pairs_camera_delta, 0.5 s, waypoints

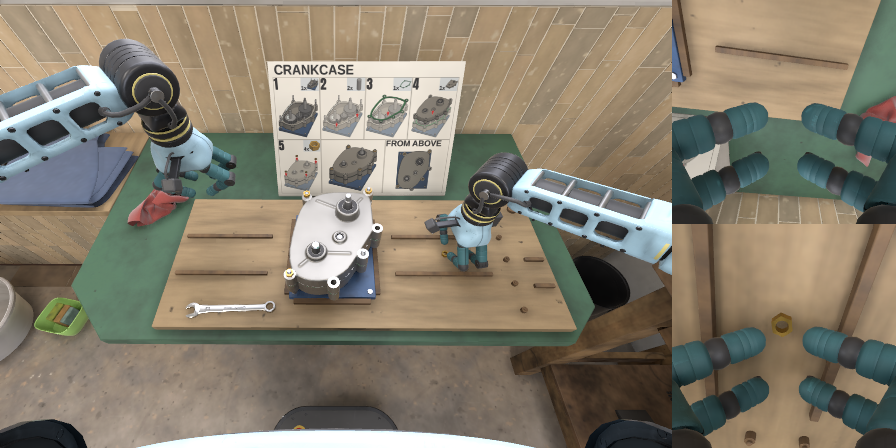R 253 59 664, 0 58 82, -16 -81 57, 20, tips 19 -18 109, 19 18 109, -19 17 109, -19 -18 109. L -237 -63 561, -1 50 86, -99 10 -7, 18, tips 19 17 109, 19 -17 109, -19 -17 109, -19 17 109. Base. Head 0 55. Camera 605, 0 -57 -82

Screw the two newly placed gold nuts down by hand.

R: position x=+1 y=+8 z=+10 rotation rx=+0.5 ry=+0.8 rz=+0.3 grip=-11 thumb thumb_x=+0 thumb_y=+5 thumb_z=+0 index index_x=+0 index_y=-5 index_z=+0 middle middle_x=+0 middle_y=-5 middle_z=+0 ring ring_x=+0 ring_y=+5 ring_z=+0 | L: position x=+126 y=-28 z=+39 rotation rx=+0.1 ry=+0.1 rz=+0.0 grip=-1 index index_x=+0 index_y=+0 index_z=+0 middle middle_x=+0 middle_y=+0 middle_z=+0 ring ring_x=+0 ring_y=+0 ring_z=+0 | base forward=+0 left=+0 turn_left=+0.0 | head pan=+0.1 tilt=+0.0
